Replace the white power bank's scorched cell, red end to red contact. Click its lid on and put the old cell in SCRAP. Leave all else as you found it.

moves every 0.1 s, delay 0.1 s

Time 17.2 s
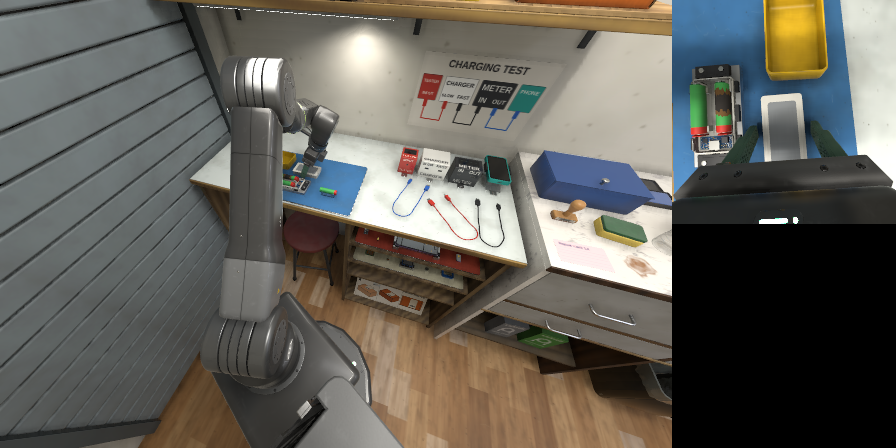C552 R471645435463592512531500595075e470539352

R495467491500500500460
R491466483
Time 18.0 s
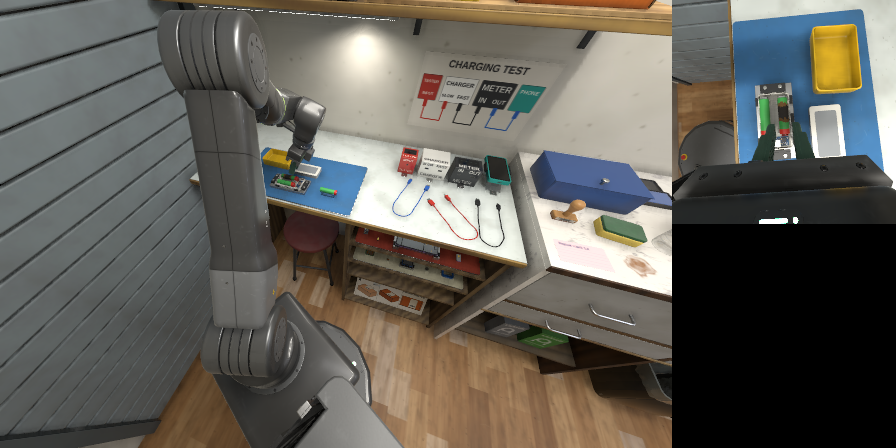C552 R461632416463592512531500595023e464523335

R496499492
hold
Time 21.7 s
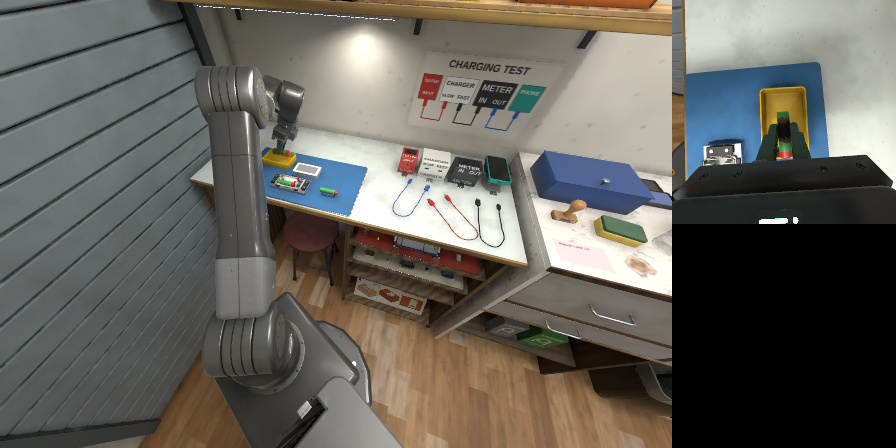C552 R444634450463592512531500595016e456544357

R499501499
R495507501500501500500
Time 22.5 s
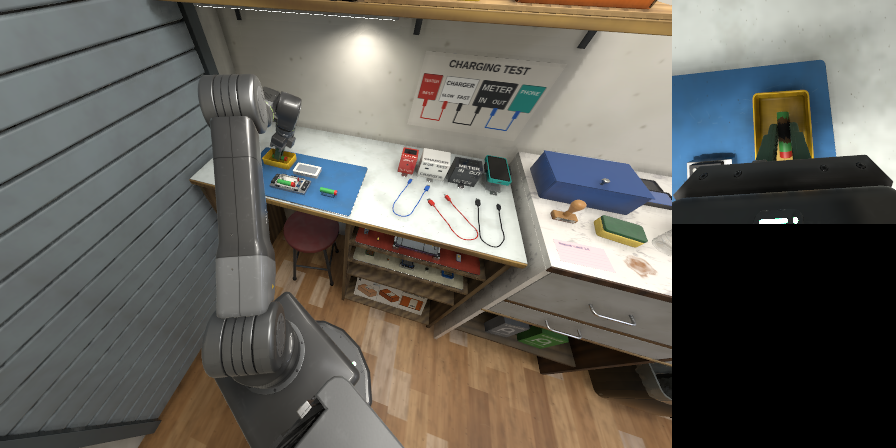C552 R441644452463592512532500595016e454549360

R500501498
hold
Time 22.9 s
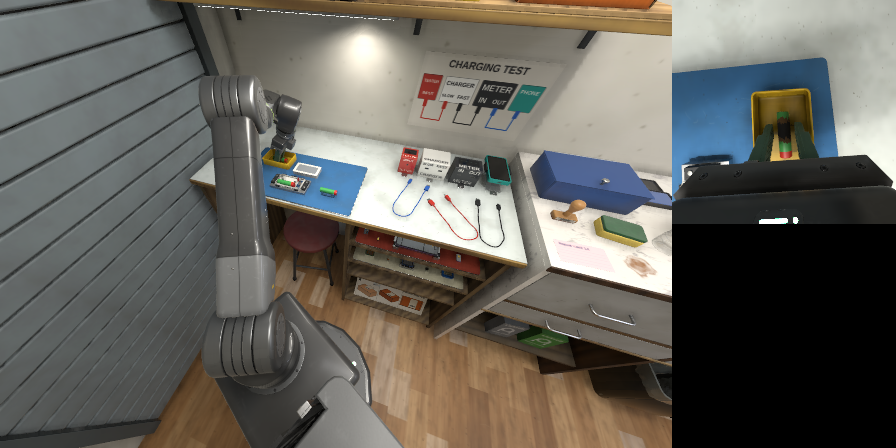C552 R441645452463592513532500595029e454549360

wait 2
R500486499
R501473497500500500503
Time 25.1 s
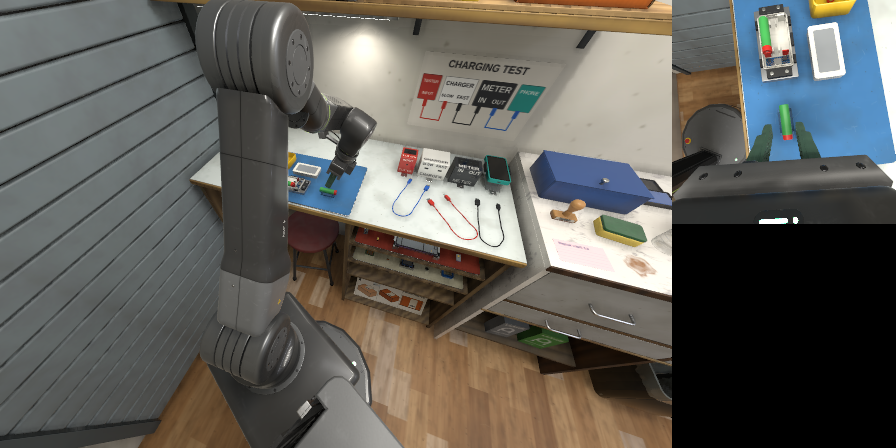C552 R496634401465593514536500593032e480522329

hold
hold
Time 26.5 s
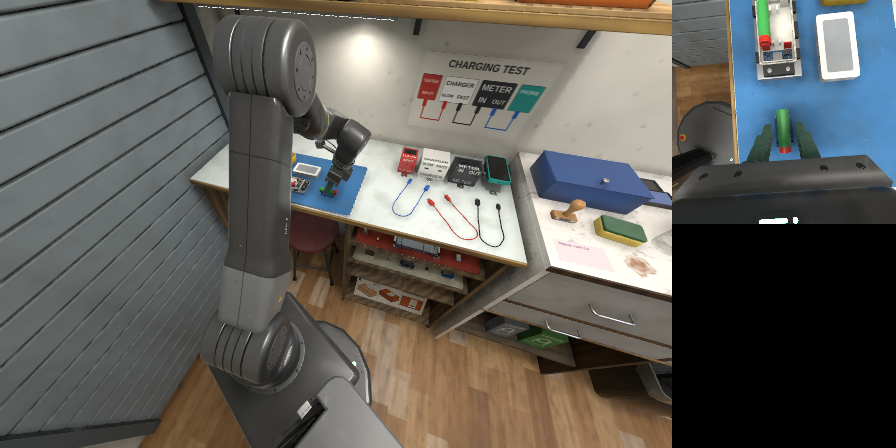C552 R493642403464593511531500595032e480526335

hold
hold
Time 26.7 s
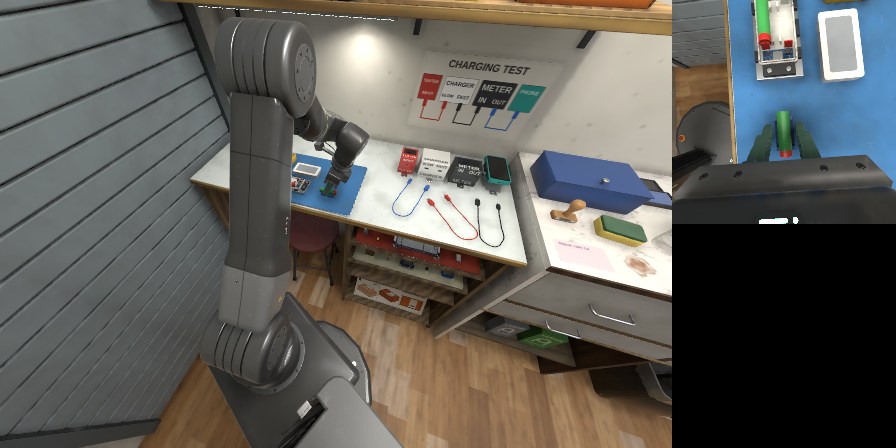C552 R493644403464593511531500595032e480526336

R500499499500500500467
hold
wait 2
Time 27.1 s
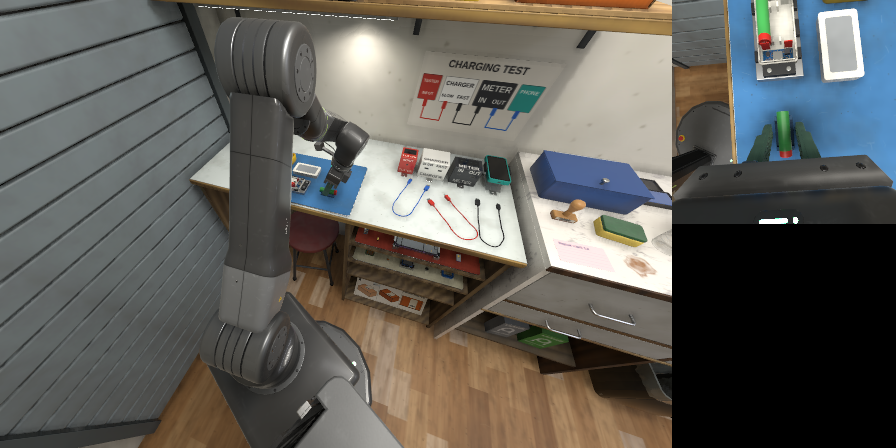C552 R493644403464593511531500595024e480526336

hold
hold
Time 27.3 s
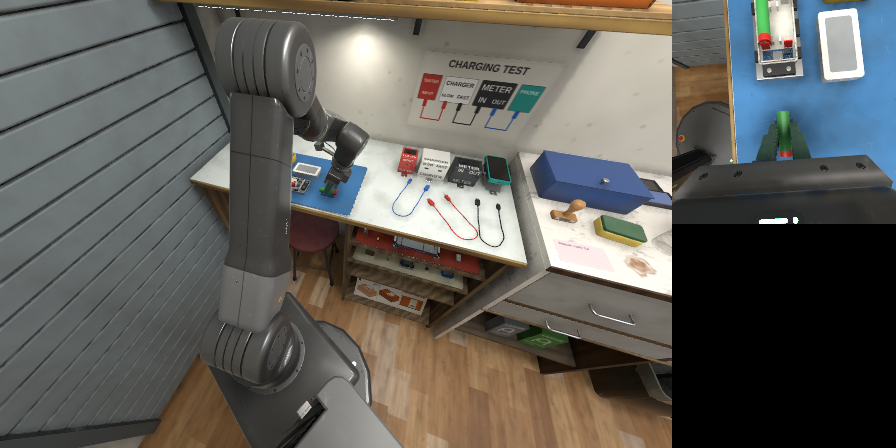C552 R493644403464593511531500595016e480526336

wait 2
R499488500
R497476501
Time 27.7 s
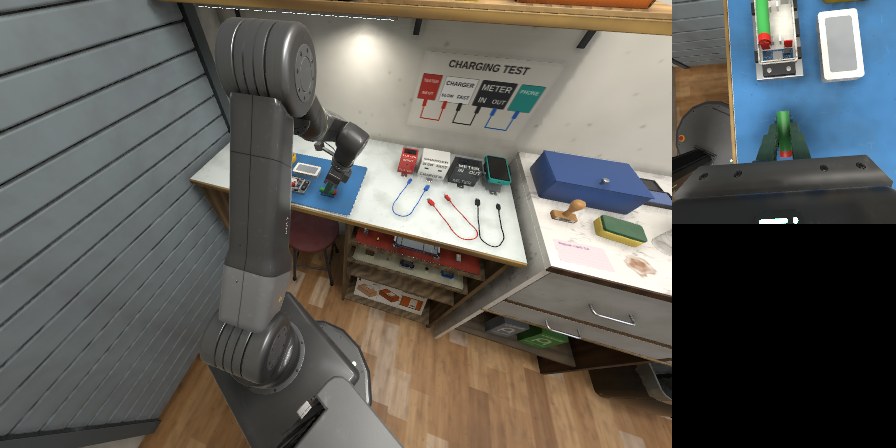C552 R493644403464593511531500595016e480526336

R487470505500500499500
R474472510499500498500
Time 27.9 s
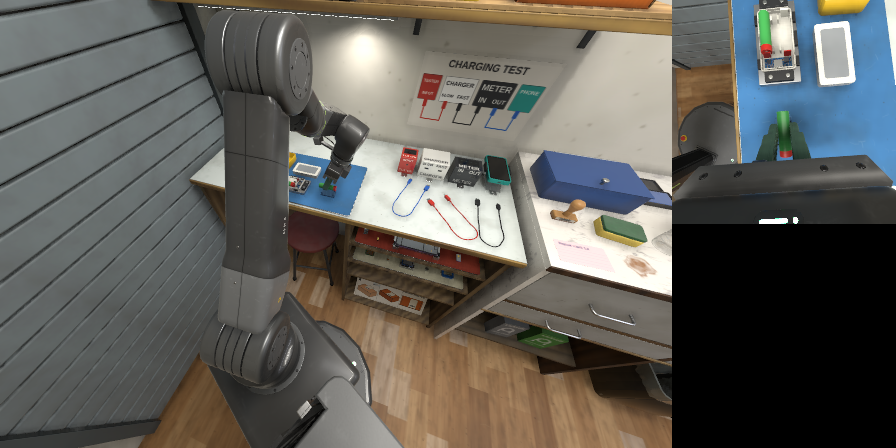C552 R492637404465593511531500595016e479524333

R462482516499500496500
R454494519499500495500
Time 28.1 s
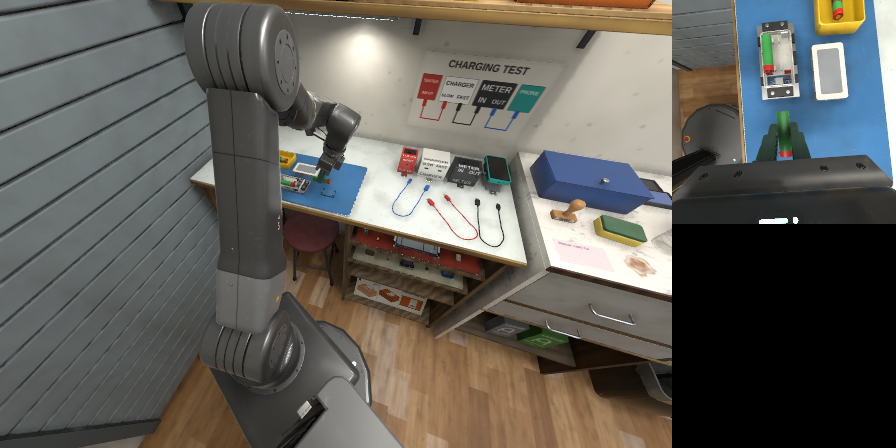C552 R485632407467594511531500595016e475522331

R450499521499500495500
R451500521499500496500
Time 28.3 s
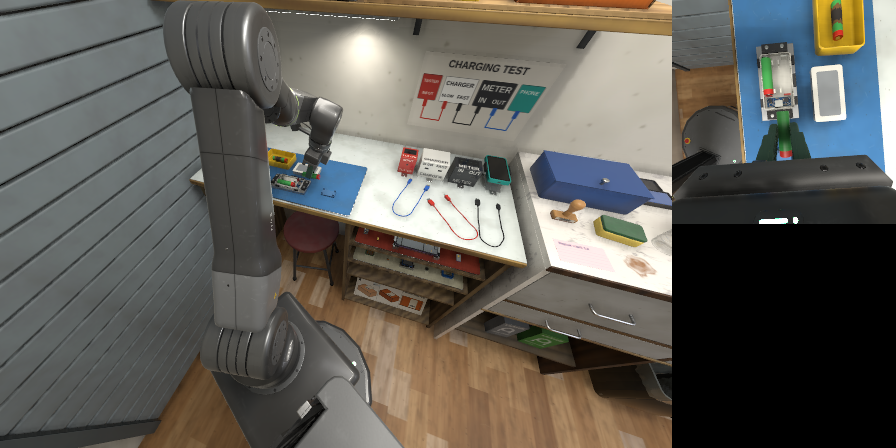C552 R472631413471595509531500595016e467522333

R457502518499500496500
R465505515499500497500
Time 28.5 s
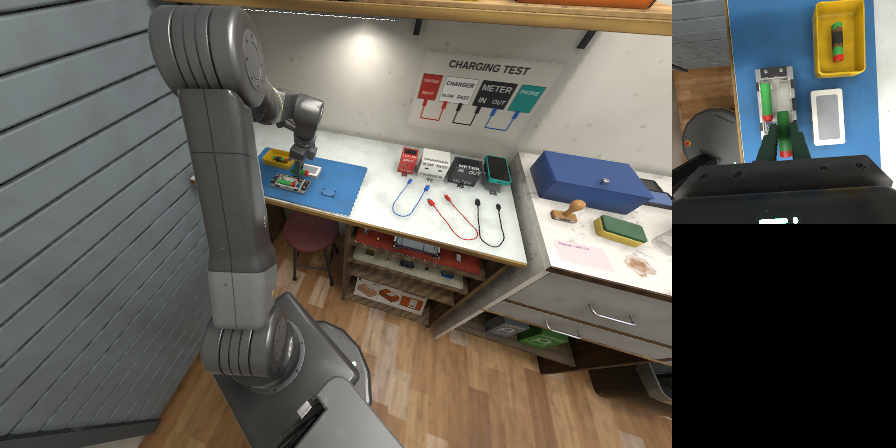C552 R465632416474596509531500595016e464523334

R477509509
R489511503500500499500
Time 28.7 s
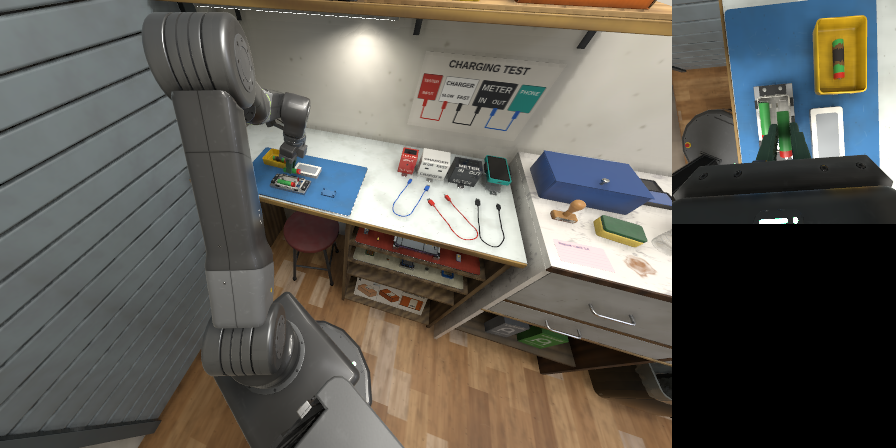C552 R458633419476597508531500595016e460525337

R497507500
hold
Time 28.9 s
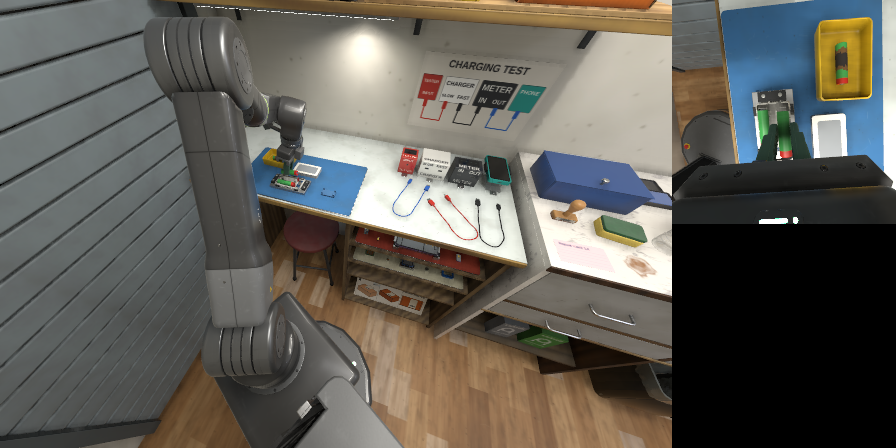C552 R456636420476597508531500595016e458526339

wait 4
R501499498
hold
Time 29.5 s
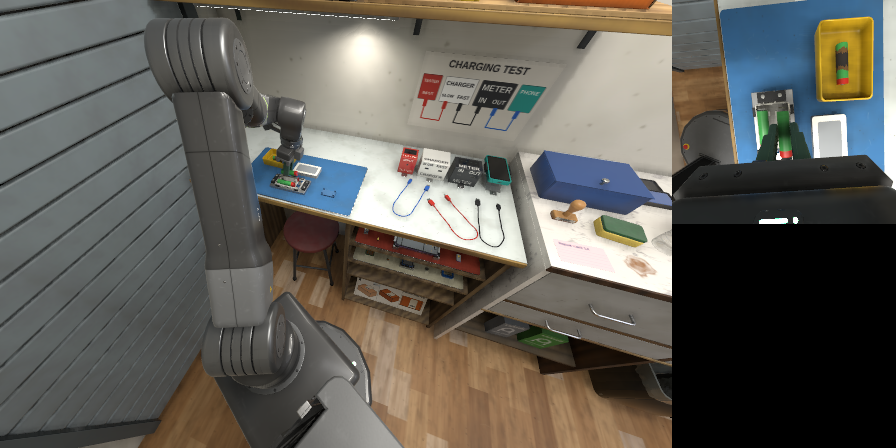C552 R456636420476597508531500595016e458526339

hold
hold
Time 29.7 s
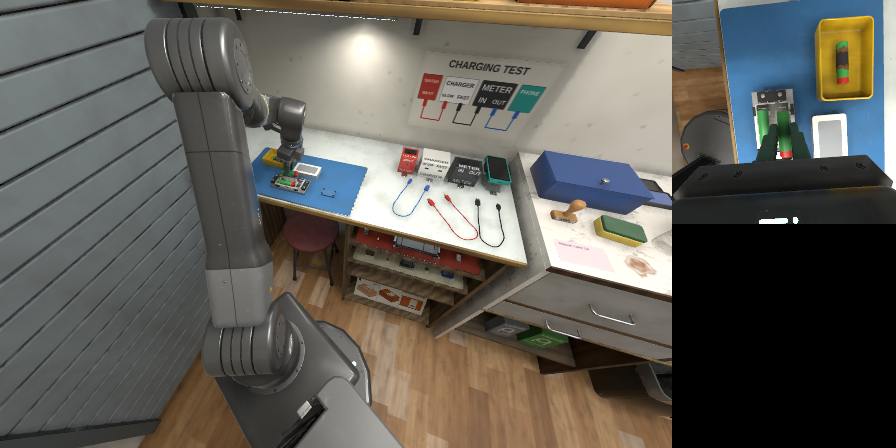C552 R456636420476597508531500595016e458526339

R499503499
R499506499
R497506499
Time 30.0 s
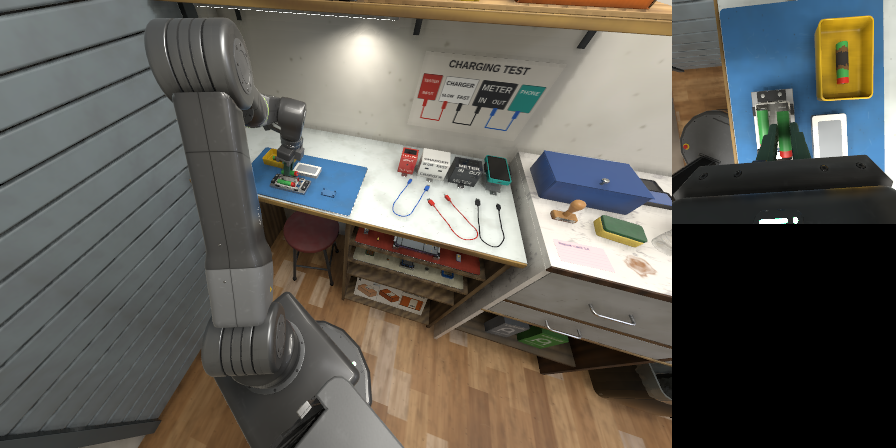C552 R456637420476597508531500595016e458527339

R496504500500500501500
R497504500501500503500
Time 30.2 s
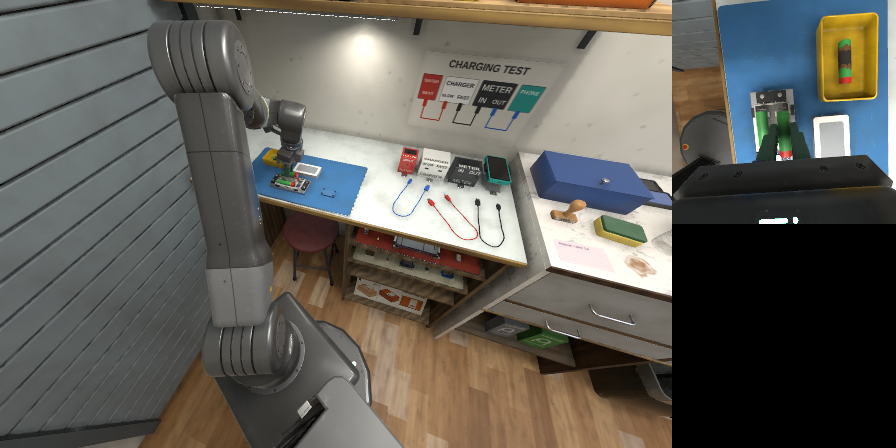C552 R455639420476597508531500595016e458528340

R499505500502500505500
R500506499503500508500
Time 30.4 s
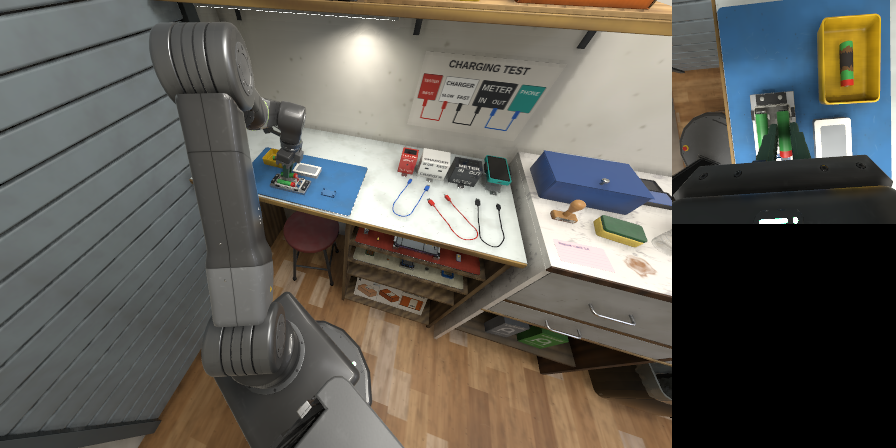C552 R455640420474596508531500595016e459528341

R500506499503500509500
R500507499502500506500
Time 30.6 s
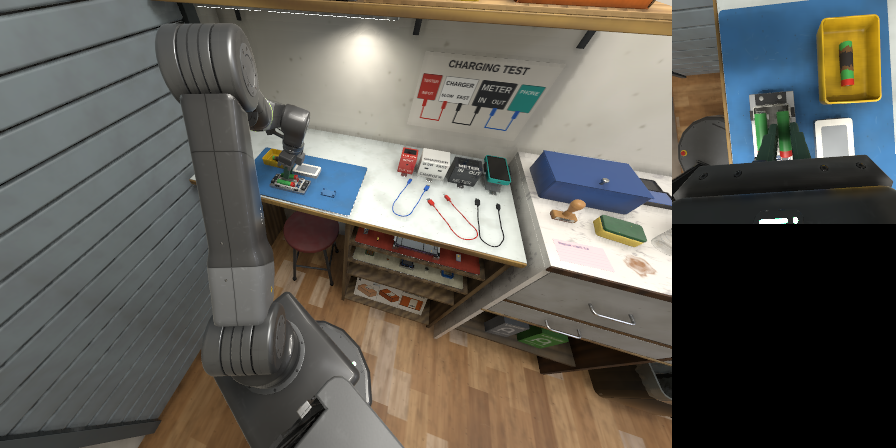C552 R455641420468594510531500595016e461528341

R500507499
R500506499
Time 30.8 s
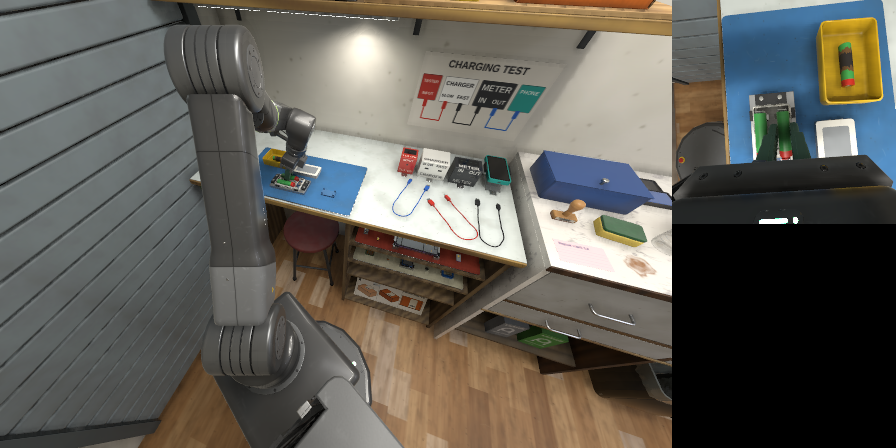C552 R455642420465593511531500595017e461529342

R500505499
R500503498
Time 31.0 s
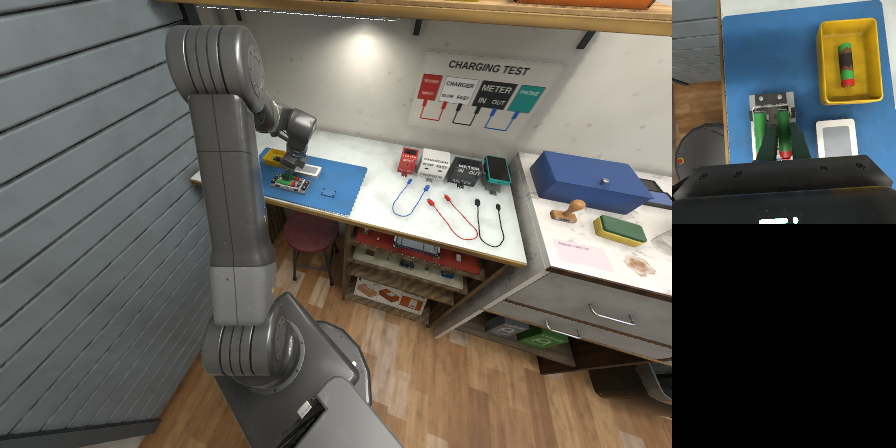C552 R455642420464593512531500595016e461529342

R500500498500500500500
hold
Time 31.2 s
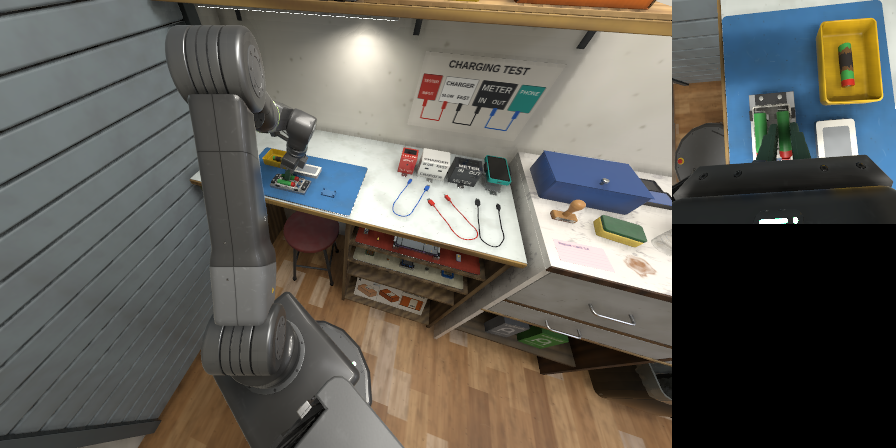C552 R455642420464593512531500595016e461529341

hold
R500500499500500500510
R500500499500500500506
hold
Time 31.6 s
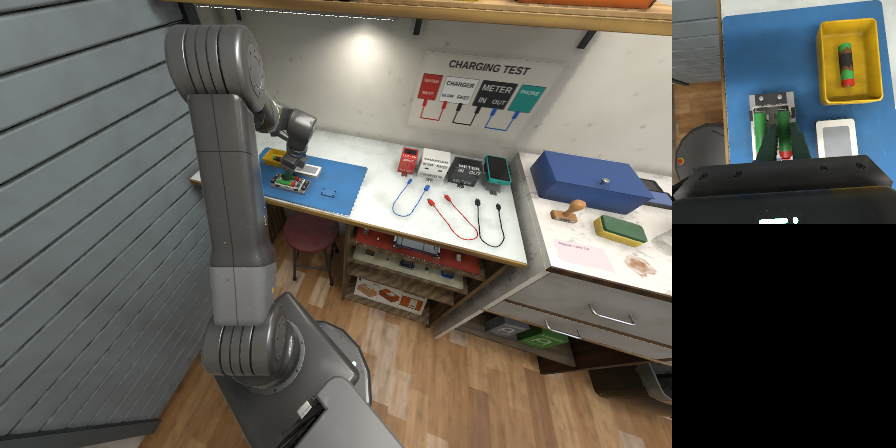C552 R455642420464593512531500595016e461529341

hold
hold
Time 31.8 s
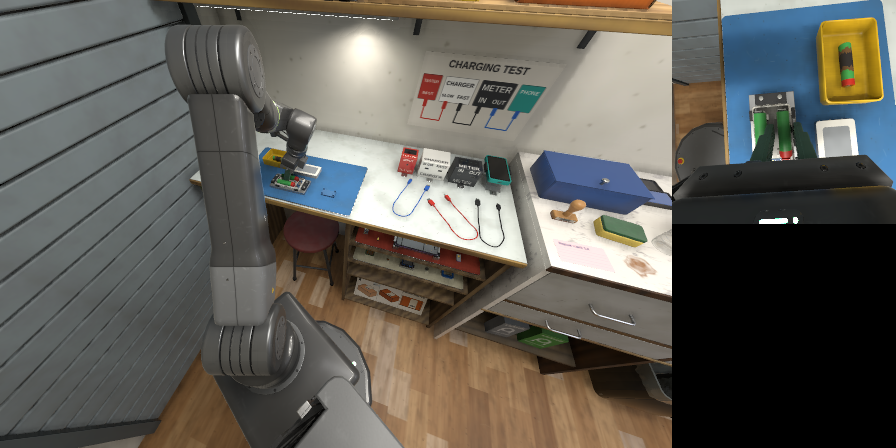C552 R455642420464593512531500595025e461529341

hold
hold
